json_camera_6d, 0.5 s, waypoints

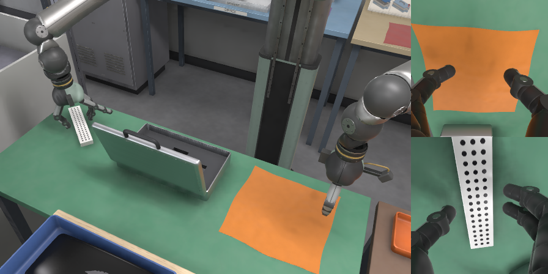R -417 -56 1175, 6 71 70, 89 -36 28, 56, tips 0 -38 145, 23 35 146, 0 35 146, -23 101 130. L 297 143 844, -2 75 66, -48 57 -66, 58, tips 0 39 145, 23 -103 129, 0 -37 146, -23 -103 129. Base. Camera 799, 3 -74 -67
{"right": {"position": [-0.417, -0.056, 1.175], "rotation": [-0.448, -0.609, 0.654, 0.892, -0.356, 0.279], "gripper": 0.056, "thumb": [0.000, -0.038, 0.145], "index": [0.023, 0.035, 0.146], "middle": [0.000, 0.035, 0.146], "ring": [-0.023, 0.101, 0.130]}, "left": {"position": [0.297, 0.143, 0.844], "rotation": [0.877, 0.335, -0.345, -0.480, 0.574, -0.663], "gripper": 0.058, "thumb": [0.000, 0.039, 0.145], "index": [0.023, -0.103, 0.129], "middle": [0.000, -0.037, 0.146], "ring": [-0.023, -0.103, 0.129]}, "base": [0.000, 0.000, 0.000]}

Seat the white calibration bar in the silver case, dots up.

{"right": {"position": [-0.417, -0.040, 1.189], "rotation": [-0.447, -0.610, 0.654, 0.892, -0.354, 0.280], "gripper": 0.056, "thumb": [0.000, -0.038, 0.145], "index": [0.023, 0.036, 0.146], "middle": [0.000, 0.036, 0.146], "ring": [-0.023, 0.103, 0.129]}, "left": {"position": [0.297, 0.143, 0.844], "rotation": [0.877, 0.335, -0.345, -0.480, 0.575, -0.663], "gripper": 0.059, "thumb": [0.000, 0.039, 0.145], "index": [0.023, -0.103, 0.129], "middle": [0.000, -0.036, 0.147], "ring": [-0.023, -0.103, 0.129]}, "base": [0.000, 0.001, 0.000]}
